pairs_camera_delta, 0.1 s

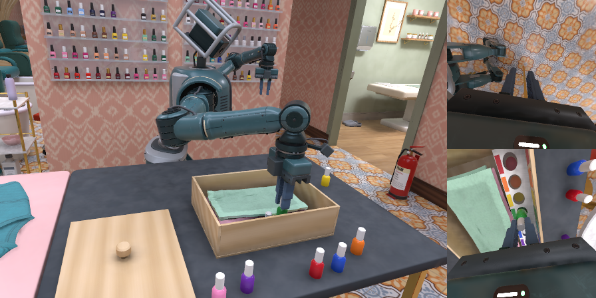R 141 124 701, -6 93 35, 34 35 -87, 15. L 209 -290 1510, -5 93 36, 100 6 1, 23. Base. Camera 457, 6 -93 -36

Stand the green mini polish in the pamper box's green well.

R: position x=+0 y=+5 z=+0 grip=-5 | base forward=+0 left=+0 turn_left=+0.0
